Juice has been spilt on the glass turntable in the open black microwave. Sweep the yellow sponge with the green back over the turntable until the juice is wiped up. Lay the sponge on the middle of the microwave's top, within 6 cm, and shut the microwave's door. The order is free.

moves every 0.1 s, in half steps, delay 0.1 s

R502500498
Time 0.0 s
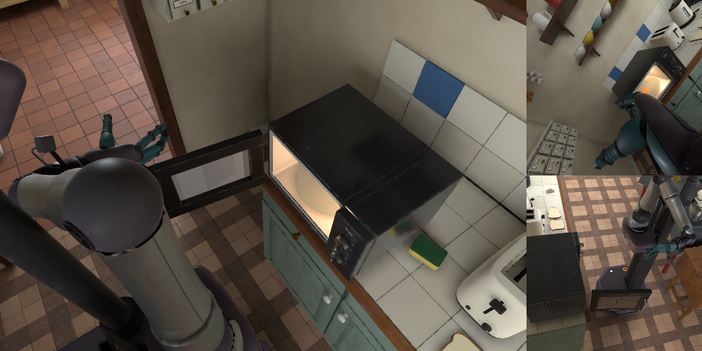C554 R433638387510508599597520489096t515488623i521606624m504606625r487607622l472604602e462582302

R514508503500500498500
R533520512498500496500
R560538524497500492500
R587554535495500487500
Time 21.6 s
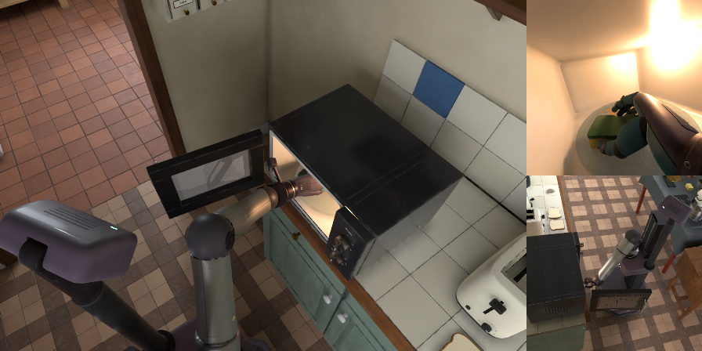C554 R548742431538553575591463480058t521511625i521587626m504583625r487583622l472590609e472670336

R551498534500500502500
R519498568500494500500
R495498582500490500500
R486500573500490500500
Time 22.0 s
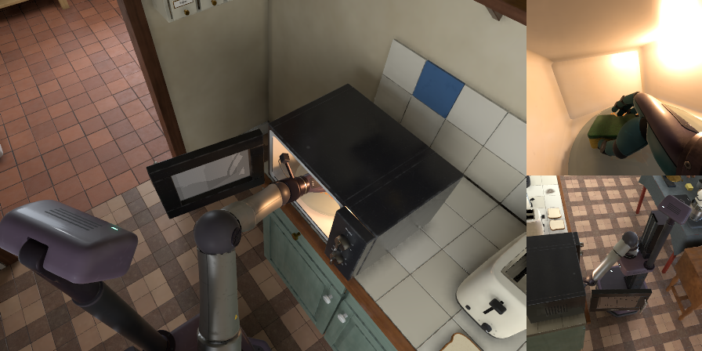C554 R555742437538554575591464480058t521511625i521587626m504583625r487583622l472590609e475673340

R490498539
R497498506
R508498463500504500500
R519498434500512500500
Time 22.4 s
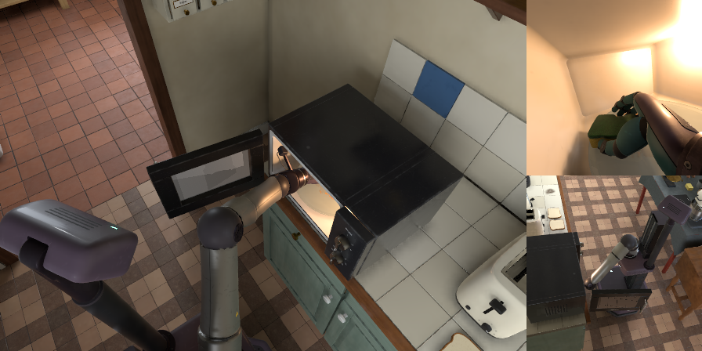C554 R554742443535554576592464484058t521511625i521587626m504583625r487583622l472590609e476676343

R532498423500520500500
R541498438502524500500
R550500487502520500500
R552500538500512502500e518538542
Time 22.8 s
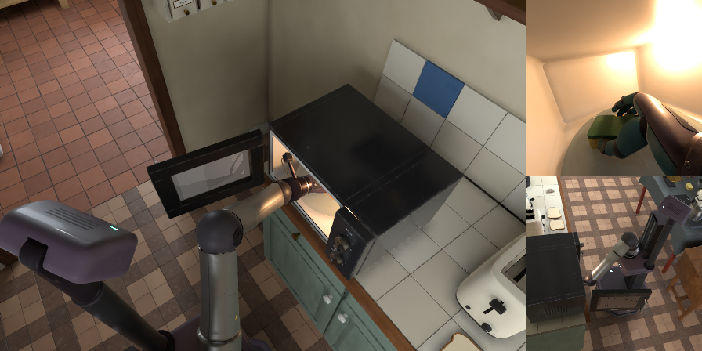C554 R559742433543554573590464474058t521511625i521587626m504583625r487583622l472590609e476674340

R548500563
R538498562500500500500
R518498536500498500500
R502498504
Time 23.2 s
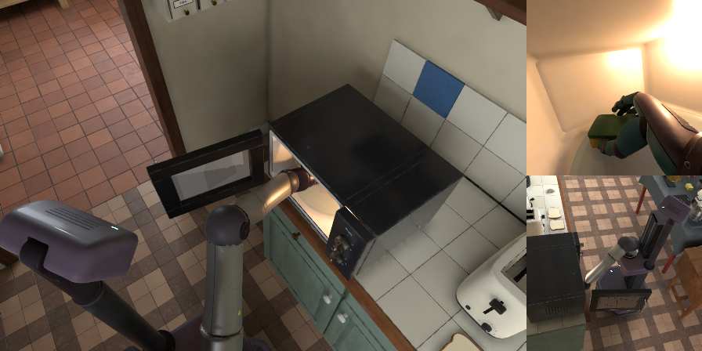C554 R567742442545555571589464472058t521511625i521587626m504583625r487583622l472590609e479680346

R483498466500502500500
R472498437502506500500
R474498423502512500500
R489498428502518500500
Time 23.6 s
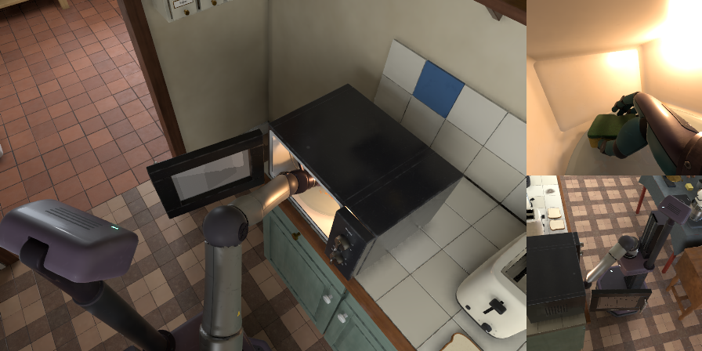C554 R565742437546554570589464470058t521511625i521587626m504583625r488583622l472590609e479678345

R530500463500518500500
R564500501500514500500
R578500524
R569500529
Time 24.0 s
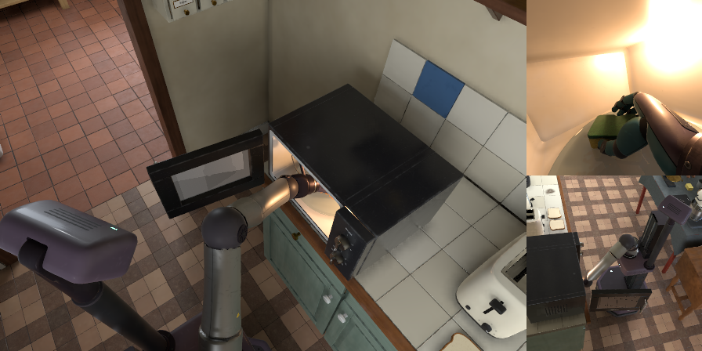C554 R570742432552554566586465462058t521511625i521587626m504583625r487583622l472590609e479677344

R539498516
R506498501
R468498481e477486492
R439498463500502500500e460474480
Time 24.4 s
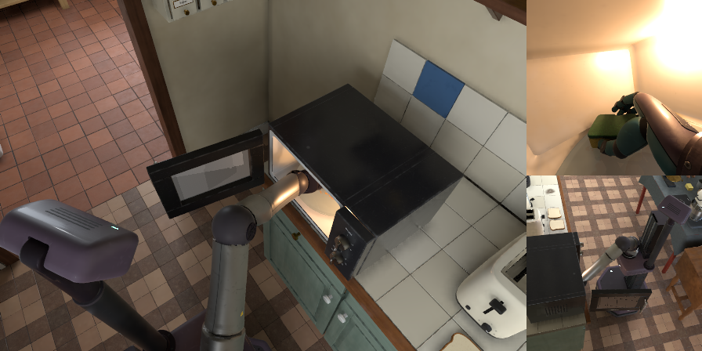C554 R576742434552554566585465462058t521511625i521587626m504583625r488583622l472590609e483681347

R433498449500512500500
R444498444502520500500
R466500456502518500500
R483500474
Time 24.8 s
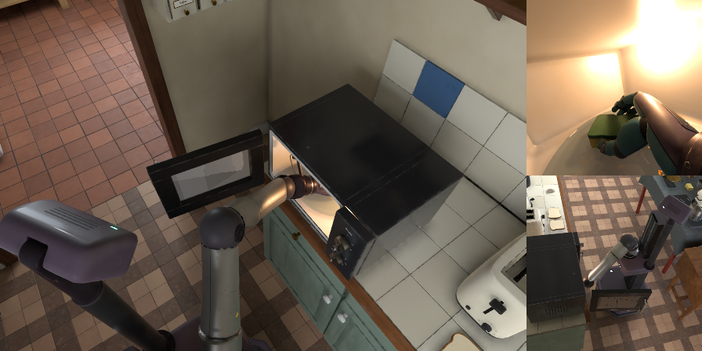C554 R566742427556554563583465456058t521511625i521587626m504583625r488583622l472590609e477676343

hold
R499498494500502500500
hold
hold
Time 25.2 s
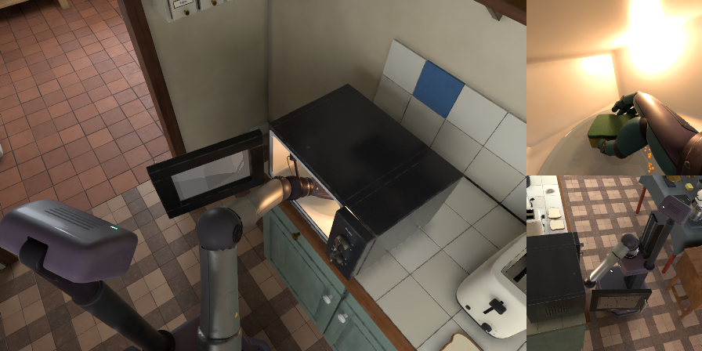C554 R565742425558554561581465454058t521511625i521587626m504583625r488583622l472590609e476676343

hold
R538498484500508500500
R573498472500514500500
R592500465500516500500
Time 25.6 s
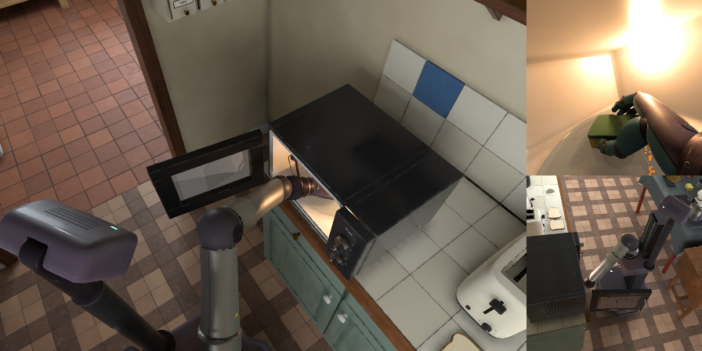C554 R568742424559554560580465452058t521511625i521587626m504583625r488583622l472590609e476676343

R582500470500512500500
R546498483
R507498495
R461498508500498500500
